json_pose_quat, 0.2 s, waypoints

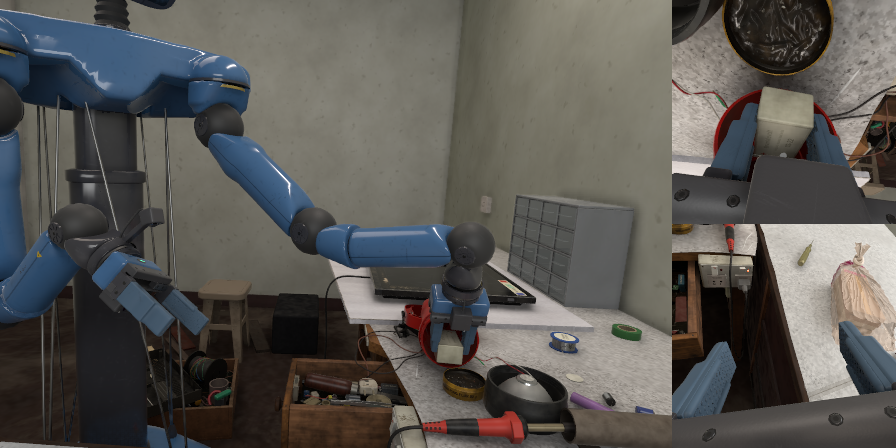R 503 9 153, 74 46 -49, 66 -65 38, 94. L 600 477 55, -28 25 -93, -66 -75 0, 47. Camera 1060 -142 382, -80 59 -15, 58 81 5
{"right": {"position": [0.503, 0.009, 0.153], "rotation": [0.026, -0.757, -0.418, -0.502], "gripper": 0.094}, "left": {"position": [0.600, 0.477, 0.055], "rotation": [0.069, -0.917, 0.349, 0.179], "gripper": 0.047}}

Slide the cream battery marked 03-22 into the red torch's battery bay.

{"right": {"position": [0.503, 0.009, 0.154], "rotation": [0.023, -0.759, -0.416, -0.501]}, "left": {"position": [0.599, 0.477, 0.052], "rotation": [0.070, -0.917, 0.348, 0.180], "gripper": 0.037}}
